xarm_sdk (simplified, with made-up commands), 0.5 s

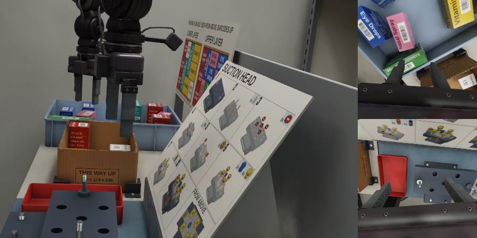R 408 -348 220, 0 0 -100, 0 -100 0, 110. L 444 238 144, 1 1 -100, 69 -73 0, 51. Base. Camera 227 -1131 409, 34 91 -22, 94 -33 9
right.set_servo_cartesian([407.9, -347.9, 219.9, -180.0, 0.2, 0.0])
right.set_gripper_position(850)
left.set_servo_cartesian([444.2, 238.0, 144.3, 179.8, -0.7, 43.3])
left.set_gripper_position(391)
base.move(0.0, 0.0, 0.0)

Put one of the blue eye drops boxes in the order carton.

right.set_servo_cartesian([408.2, -347.7, 220.5, -180.0, 0.1, 0.0])
left.set_servo_cartesian([418.4, 322.4, 142.7, 179.8, -0.5, 65.2])
base.move(-0.1, 0.2, 0.0)
